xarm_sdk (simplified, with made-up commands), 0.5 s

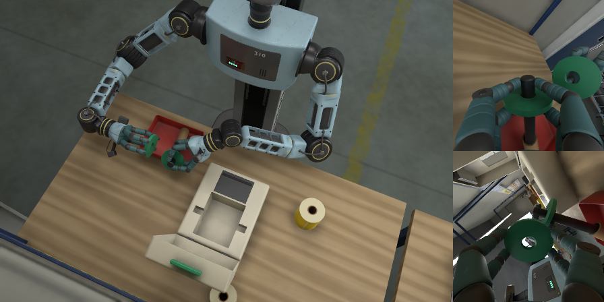R 458 -204 191, 1 100 0, -58 0 -82, 64, tips 19 -40 131, 19 41 131, -19 39 131, -19 -39 131. L 460 -121 143, 54 -70 -46, -37 -69 62, 15, tips 19 14 130, 19 -17 130, -19 -15 129, -19 16 129. Base. Camera 868 219 1315, -39 -15 -91, -39 92 2
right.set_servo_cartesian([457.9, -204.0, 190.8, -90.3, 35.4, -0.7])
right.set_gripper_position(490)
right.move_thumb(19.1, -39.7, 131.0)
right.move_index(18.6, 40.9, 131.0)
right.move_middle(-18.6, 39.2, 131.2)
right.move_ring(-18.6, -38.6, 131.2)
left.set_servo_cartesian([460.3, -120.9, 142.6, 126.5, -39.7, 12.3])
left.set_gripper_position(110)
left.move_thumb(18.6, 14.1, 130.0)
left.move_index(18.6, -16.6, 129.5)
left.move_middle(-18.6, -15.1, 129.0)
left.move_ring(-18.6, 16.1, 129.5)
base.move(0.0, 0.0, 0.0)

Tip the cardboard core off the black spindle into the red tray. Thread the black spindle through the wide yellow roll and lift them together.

right.set_servo_cartesian([457.8, -204.2, 190.9, -90.4, 35.4, -0.8])
right.set_gripper_position(379)
right.move_thumb(18.5, -22.3, 129.0)
right.move_index(21.6, 12.9, 126.0)
right.move_middle(-15.6, 13.2, 126.2)
right.move_ring(-15.6, -13.6, 126.1)
left.set_servo_cartesian([498.0, -111.1, 206.5, 127.3, -45.5, 11.5])
left.set_gripper_position(0)
left.move_thumb(18.8, -11.3, 115.9)
left.move_index(18.6, 22.4, 101.5)
left.move_middle(-18.6, 13.9, 112.0)
left.move_ring(-18.6, -10.6, 116.0)
